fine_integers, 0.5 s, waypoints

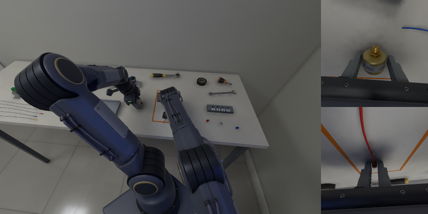R 370 499 866, 41 51 -76, -76 65 3, 12. L 211 567 875, 31 2 -95, 49 86 17, 51. Camera 15 68 1444, 37 54 -76, 82 -57 0
36982,49878,86604,-10187,22566,4221,1166,21140,56657,87520,7580,27382,1440,5079

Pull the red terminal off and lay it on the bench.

36477,49183,87615,-10192,22580,4208,3090,20740,56633,88719,7579,27381,1441,6869
